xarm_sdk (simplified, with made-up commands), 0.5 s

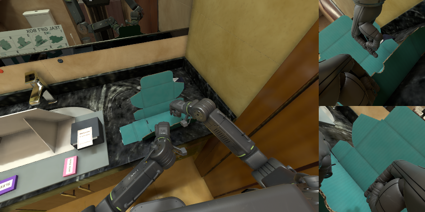R 509 -146 79, 16 17 -97, 85 47 22, 0, tips 18 37 67, 14 40 105, 5 36 63, -9 34 56, -18 32 50. L 435 -100 56, 39 -12 -91, -90 14 -41, 0, tips 18 -37 68, 15 -40 104, 5 -37 62, -8 -34 56, -19 -32 50. Base. Head -10 51. Camera 128 -15 637, 62 -11 -78, -17 -98 0
right.set_servo_cartesian([509.4, -146.2, 79.2, 167.2, -3.9, 119.9])
right.set_gripper_position(0)
right.move_thumb(18.0, 37.3, 67.3)
right.move_index(14.4, 40.4, 104.7)
right.move_middle(5.2, 36.3, 62.7)
right.move_ring(-8.6, 34.1, 56.0)
right.move_little(-18.5, 32.3, 50.4)
left.set_servo_cartesian([435.3, -99.9, 56.0, -156.1, -2.9, -100.3])
left.set_gripper_position(0)
left.move_thumb(17.7, -37.3, 67.6)
left.move_index(14.7, -39.6, 104.4)
left.move_middle(4.9, -37.0, 62.1)
left.move_ring(-8.4, -33.7, 55.9)
left.move_little(-18.6, -32.2, 49.9)
base.move(0.0, 0.0, 0.0)
head.move(-10.0, 51.1)

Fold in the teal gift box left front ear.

right.set_servo_cartesian([509.1, -146.1, 79.1, 167.2, -3.9, 119.9])
right.move_thumb(17.9, 37.4, 67.4)
right.move_index(14.0, 41.2, 104.9)
right.move_middle(5.2, 36.2, 62.7)
right.move_ring(-8.7, 34.1, 55.9)
right.move_little(-18.4, 32.3, 50.3)
left.set_servo_cartesian([425.5, -96.7, 68.1, -156.0, -2.9, -100.2])
left.move_thumb(17.8, -37.5, 68.0)
left.move_index(14.6, -39.8, 104.8)
left.move_ring(-8.4, -33.3, 56.2)
left.move_little(-18.6, -32.2, 49.8)
base.move(0.1, -0.1, 0.0)
